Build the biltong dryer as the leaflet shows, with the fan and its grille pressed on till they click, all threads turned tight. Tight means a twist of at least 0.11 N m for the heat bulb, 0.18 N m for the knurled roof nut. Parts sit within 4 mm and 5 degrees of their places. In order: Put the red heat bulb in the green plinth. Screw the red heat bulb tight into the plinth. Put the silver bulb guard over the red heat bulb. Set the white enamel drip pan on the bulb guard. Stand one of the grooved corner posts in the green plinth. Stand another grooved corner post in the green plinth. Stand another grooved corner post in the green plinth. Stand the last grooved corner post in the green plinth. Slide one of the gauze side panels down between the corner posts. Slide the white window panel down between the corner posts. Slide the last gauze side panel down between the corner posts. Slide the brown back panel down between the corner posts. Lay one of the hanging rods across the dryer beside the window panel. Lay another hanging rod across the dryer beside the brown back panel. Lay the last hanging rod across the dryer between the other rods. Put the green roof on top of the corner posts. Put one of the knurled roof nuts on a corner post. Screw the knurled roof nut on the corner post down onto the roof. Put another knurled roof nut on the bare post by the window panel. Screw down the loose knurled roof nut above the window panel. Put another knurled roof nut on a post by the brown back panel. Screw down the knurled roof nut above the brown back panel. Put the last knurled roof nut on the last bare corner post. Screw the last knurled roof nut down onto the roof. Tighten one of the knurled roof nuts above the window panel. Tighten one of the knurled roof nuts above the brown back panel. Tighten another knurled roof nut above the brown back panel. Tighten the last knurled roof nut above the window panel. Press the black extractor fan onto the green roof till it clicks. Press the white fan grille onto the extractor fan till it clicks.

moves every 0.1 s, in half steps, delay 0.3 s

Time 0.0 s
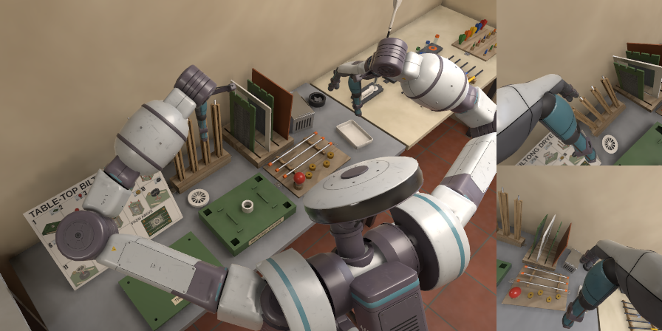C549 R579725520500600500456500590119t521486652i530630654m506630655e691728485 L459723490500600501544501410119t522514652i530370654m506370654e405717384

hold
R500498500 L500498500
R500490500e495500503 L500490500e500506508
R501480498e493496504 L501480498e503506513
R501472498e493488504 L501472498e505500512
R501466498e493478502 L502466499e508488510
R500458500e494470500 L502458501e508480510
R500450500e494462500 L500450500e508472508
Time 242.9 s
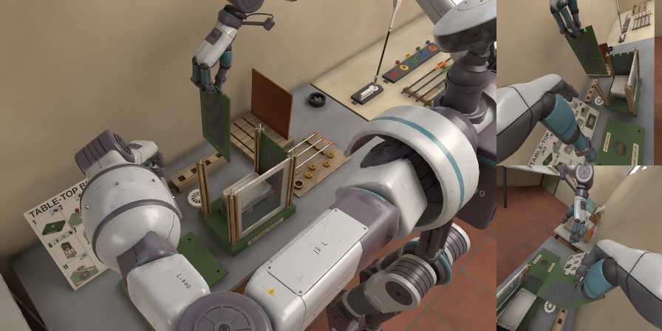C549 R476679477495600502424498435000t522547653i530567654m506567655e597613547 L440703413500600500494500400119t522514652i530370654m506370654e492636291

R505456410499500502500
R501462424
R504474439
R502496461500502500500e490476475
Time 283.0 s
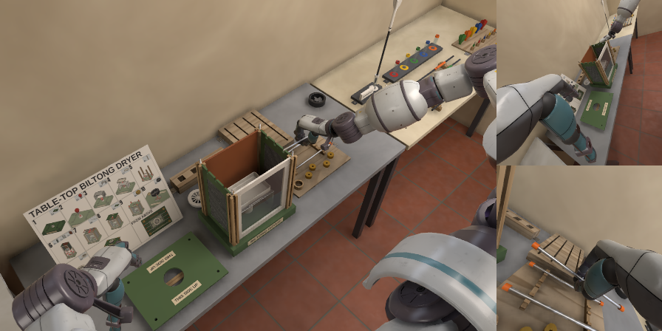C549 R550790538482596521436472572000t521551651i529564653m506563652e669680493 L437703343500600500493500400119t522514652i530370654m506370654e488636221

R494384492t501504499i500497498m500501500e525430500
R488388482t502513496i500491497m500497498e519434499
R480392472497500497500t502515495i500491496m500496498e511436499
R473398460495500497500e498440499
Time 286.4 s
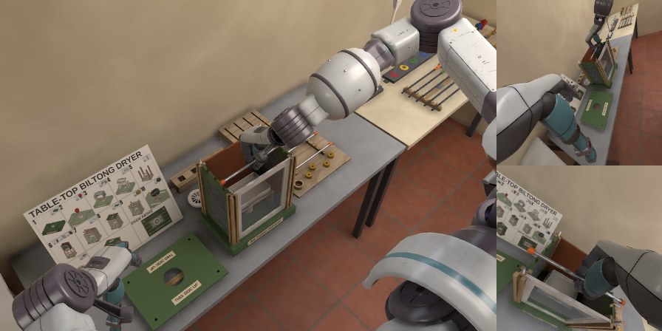C549 R504738460500600500436500577000t521552651i530564654m506562653e616642492 L437703343500600500493500400119t522514652i530370654m506370654e488636221

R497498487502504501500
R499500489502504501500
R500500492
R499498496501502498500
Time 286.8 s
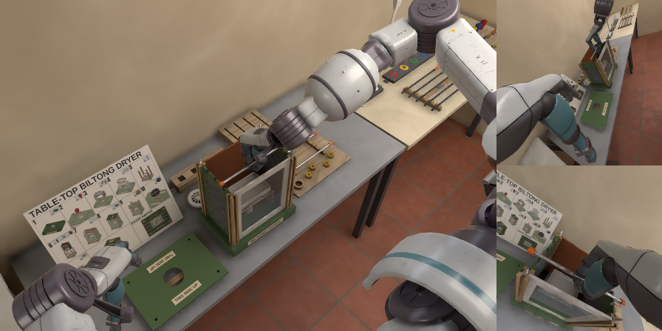C549 R503737458500600500437500578000t521552651i530564654m506562653e615642491 L437703343500600500493500400119t522514652i530370654m506370654e488636221

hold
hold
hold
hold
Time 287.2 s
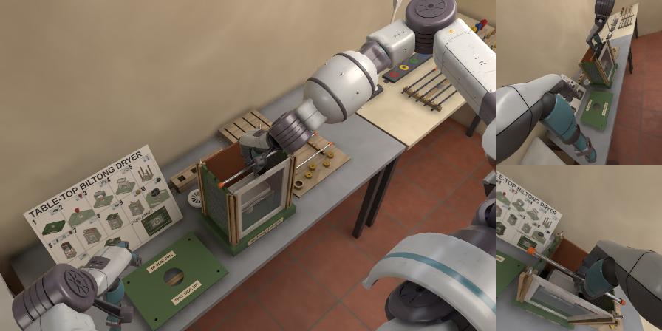C549 R503737456501600501439500579000t521552651i530564654m506562653e613642491 L437703343500600500493500400119t522514652i530370654m506370654e488636221

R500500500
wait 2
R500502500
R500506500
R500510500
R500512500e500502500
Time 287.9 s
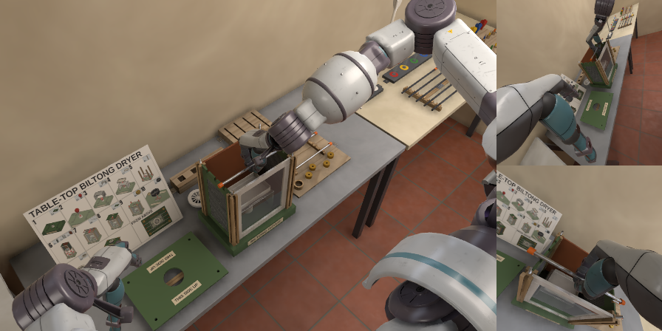C549 R503738456501600501439500579000t521552651i530564654m506562653e612642491 L437703343500600500493500400119t522514652i530370654m506370654e488636221

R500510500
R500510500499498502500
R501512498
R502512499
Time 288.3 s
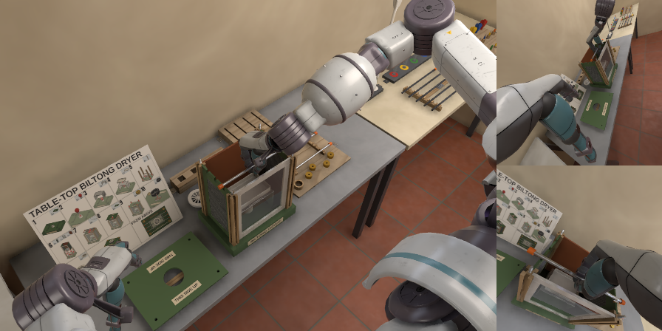C549 R503739456501600501439500579000t521552651i530564654m506562653e612643490 L437703343500600500493500400119t522514652i530370654m506370654e488636221

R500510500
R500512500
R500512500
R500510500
